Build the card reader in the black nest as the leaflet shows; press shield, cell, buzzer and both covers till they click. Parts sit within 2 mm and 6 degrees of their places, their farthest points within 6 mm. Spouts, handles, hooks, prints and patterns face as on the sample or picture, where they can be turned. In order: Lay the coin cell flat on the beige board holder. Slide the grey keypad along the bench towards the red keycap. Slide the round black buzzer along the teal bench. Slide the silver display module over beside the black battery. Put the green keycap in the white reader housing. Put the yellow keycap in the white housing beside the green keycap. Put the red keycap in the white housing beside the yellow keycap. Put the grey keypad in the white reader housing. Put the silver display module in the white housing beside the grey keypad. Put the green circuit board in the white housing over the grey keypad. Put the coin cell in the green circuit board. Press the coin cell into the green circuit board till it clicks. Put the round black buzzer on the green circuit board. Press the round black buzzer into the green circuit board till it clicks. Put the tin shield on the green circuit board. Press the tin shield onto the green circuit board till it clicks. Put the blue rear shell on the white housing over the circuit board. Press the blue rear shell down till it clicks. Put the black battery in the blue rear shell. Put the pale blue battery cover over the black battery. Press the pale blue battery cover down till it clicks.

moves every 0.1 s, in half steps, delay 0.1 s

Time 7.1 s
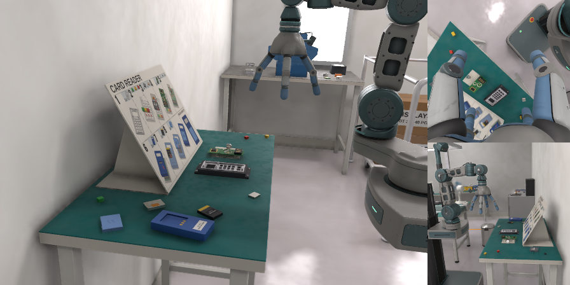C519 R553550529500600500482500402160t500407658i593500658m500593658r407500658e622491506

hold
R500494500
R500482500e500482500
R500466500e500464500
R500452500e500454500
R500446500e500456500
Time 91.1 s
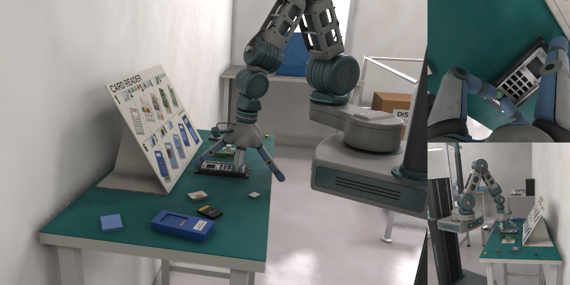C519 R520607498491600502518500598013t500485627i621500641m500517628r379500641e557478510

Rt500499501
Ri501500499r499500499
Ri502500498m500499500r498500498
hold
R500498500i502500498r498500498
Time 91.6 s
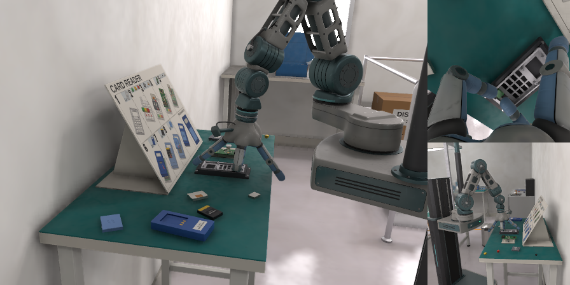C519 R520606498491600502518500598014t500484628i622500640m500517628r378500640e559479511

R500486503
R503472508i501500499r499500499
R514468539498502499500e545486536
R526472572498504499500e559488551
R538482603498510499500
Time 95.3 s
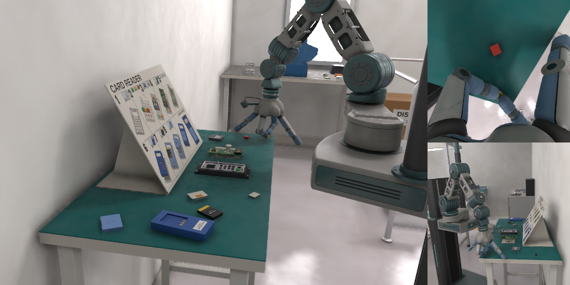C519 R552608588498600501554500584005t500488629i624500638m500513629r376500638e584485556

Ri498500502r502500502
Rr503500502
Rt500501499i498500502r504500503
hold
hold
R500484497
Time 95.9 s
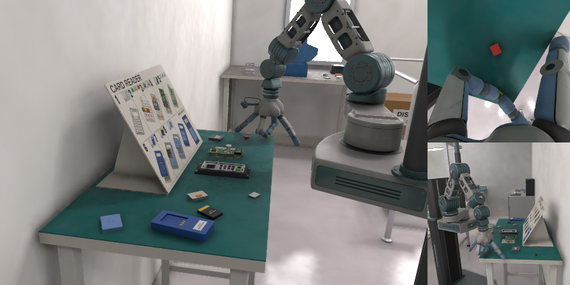C519 R552609588498600501554500584006t500488628i621500641m500512628r381500642e584485557

R497466492
R489456467
R477458438500496500500
R464472406502490501500e504476443
R455486383502484501500
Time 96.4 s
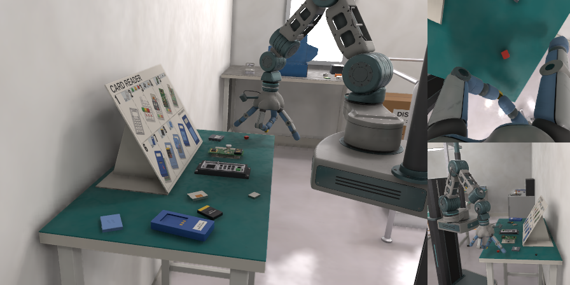C519 R550601581498600501553500585006t500488628i621500641m500512628r382500643e586480550

R453496373500482503500
R451500372500480503500
R453500373500480503500
R453498373500480503500
R453498373499480504500e475502455
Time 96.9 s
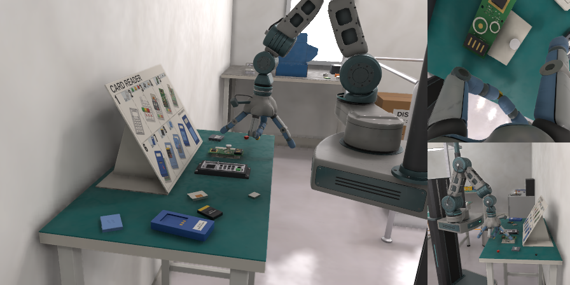C519 R537599548495600503538499592006t500488628i621500641m500512628r382500643e582476534

R452498375499480504500e477504456
R455498375499480504500e465504455
R452500378500482503500e458506451
R457506393500488503500e458512454
R469512413
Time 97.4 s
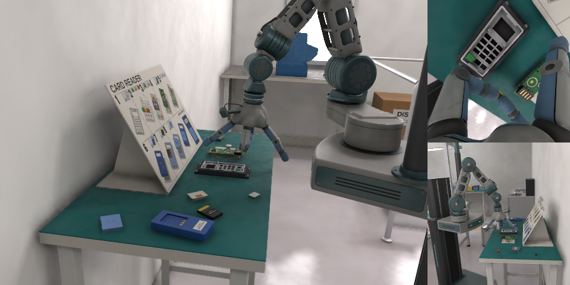C519 R523599512492600502520499598006t500488628i621500641m500512628r382500643e571477519

R482518448
R491522477
R497514495
hold
hold
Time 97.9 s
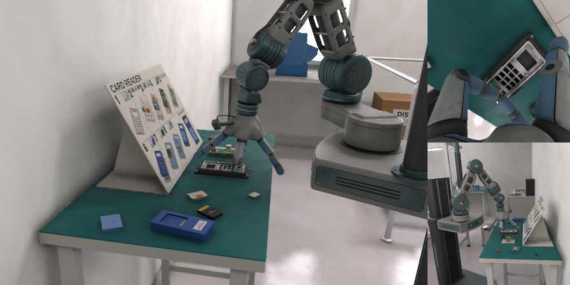C519 R520603502491600502519500598006t500488628i621500641m500512628r382500643e565479515

hold
hold
R500500500498498499500
R498502499498496499500
R498506499
R498510499
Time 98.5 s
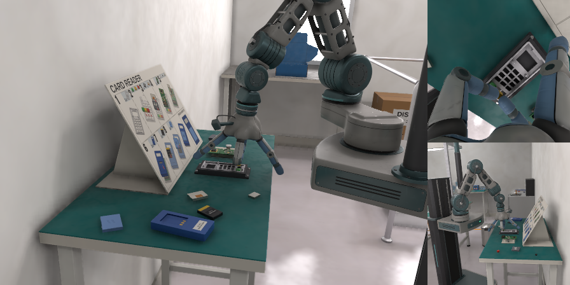C519 R520603502492600501518500598006t500488628i621500641m500512628r382500643e564479515

R500510500
R500508500
R500506500
R500506500
R500506500
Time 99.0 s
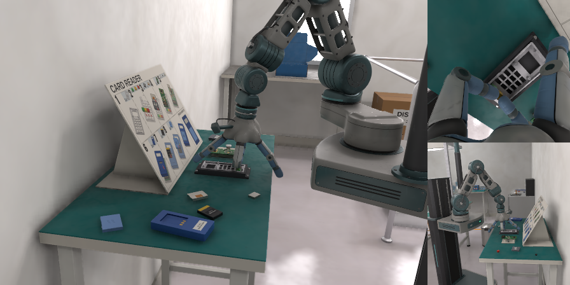C519 R520605502492600501518500598006t500488628i621500641m500512628r382500643e563480514

hold
R502502501
hold
R500502500
hold
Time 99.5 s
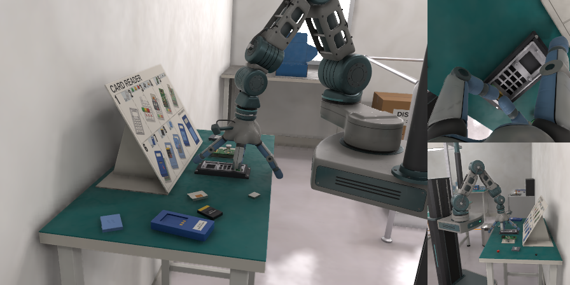C519 R520606502492600501518501598006t500488627i621500641m500513628r382500643e562480514

hold
Rm500499499
Rt500500499m500499500
Rt500498500m500502500
Rt500496500m500504500
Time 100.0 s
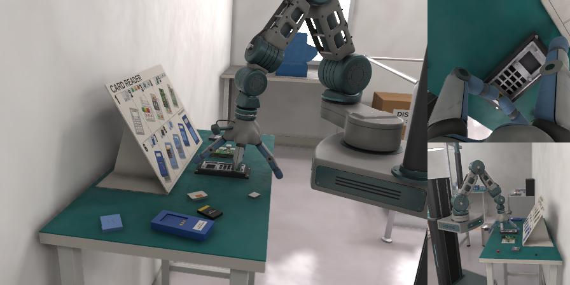C519 R520606502492600501518501598006t500488627i621500641m500513628r382500643e562481514

hold
Ri501500499r498500498
Ri502500498m500501499r496500497
Rm500500499r496500497
R500498500i502500498
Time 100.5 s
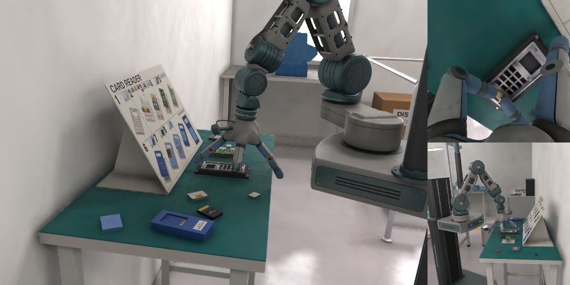C519 R520606502492600501518501598013t500484627i622500640m500516628r379500641e562481514

R500494500r498500498
R500494500
hold
hold
R503486505t500499500m500501500
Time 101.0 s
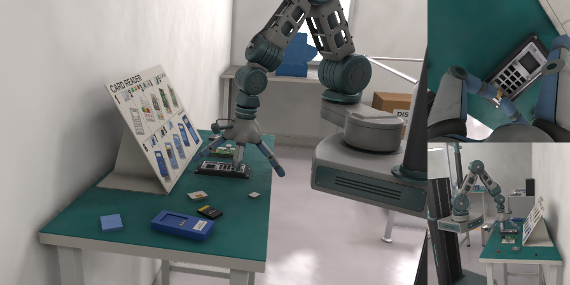C519 R520605502492600501518500598013t500484627i624500638m500516628r377500638e563480514

R507474516
R518472552500508500500
R530478586500518497500
R539486612498534496500
R541494624498546496500
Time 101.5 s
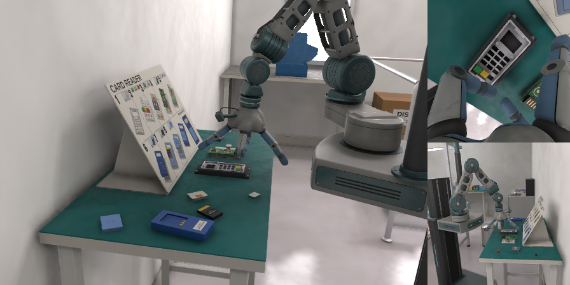C519 R524600515493600501526501596015t500483627i624500638m500517628r376500638e570477520

R539500630500554494500
R532500632500554494500
R522500634498554496500
R515500636498556496500
R507500637498554496500e499524560
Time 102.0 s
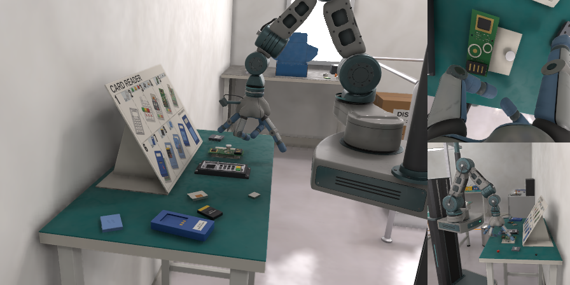C519 R533599550498600501569501572015t500483627i624500638m500517628r376500638e577477534

R501502632497550497500
R499506618498534499500
R498512595500518500500
R498516558
R499518528
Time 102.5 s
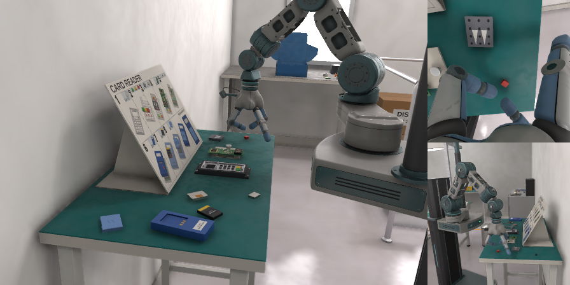C519 R533601580500600499589501546015t500483627i624500638m500517628r376500638e575484550

R498512509
hold
hold
hold
hold
